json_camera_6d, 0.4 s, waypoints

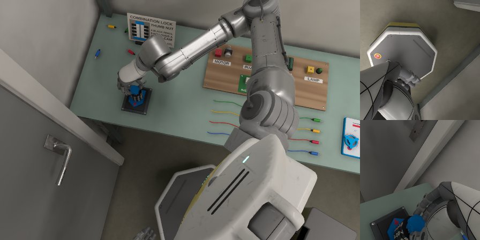R -174 -119 1096, 1 29 96, -96 28 -8, 24, tips 15 29 134, 26 70 135, 7 68 135, -11 46 61. L -134 428 1115, 63 -75 21, -12 -36 -92, 104, tips 9 10 133, 25 -112 135, 6 -113 135, -11 -113 131. Base. Camera 1920, 1 -28 -96
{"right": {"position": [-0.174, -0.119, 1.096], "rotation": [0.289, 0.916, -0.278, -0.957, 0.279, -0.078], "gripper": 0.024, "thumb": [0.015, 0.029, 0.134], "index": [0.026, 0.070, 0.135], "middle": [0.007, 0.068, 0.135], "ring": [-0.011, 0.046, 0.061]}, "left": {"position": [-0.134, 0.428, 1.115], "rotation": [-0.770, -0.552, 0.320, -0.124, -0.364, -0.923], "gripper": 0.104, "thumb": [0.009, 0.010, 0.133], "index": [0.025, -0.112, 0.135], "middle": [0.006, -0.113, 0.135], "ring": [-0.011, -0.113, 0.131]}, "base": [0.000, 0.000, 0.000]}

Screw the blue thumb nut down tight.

{"right": {"position": [-0.175, -0.119, 1.097], "rotation": [-0.553, 0.799, -0.236, -0.833, -0.532, 0.151], "gripper": 0.010, "thumb": [0.016, 0.048, 0.128], "index": [0.024, 0.059, 0.132], "middle": [0.006, 0.060, 0.131], "ring": [-0.011, 0.046, 0.061]}, "left": {"position": [-0.134, 0.428, 1.115], "rotation": [-0.770, -0.552, 0.321, -0.124, -0.364, -0.923], "gripper": 0.104, "thumb": [0.009, 0.010, 0.133], "index": [0.025, -0.112, 0.135], "middle": [0.007, -0.113, 0.135], "ring": [-0.011, -0.113, 0.131]}, "base": [-0.001, 0.000, 0.000]}
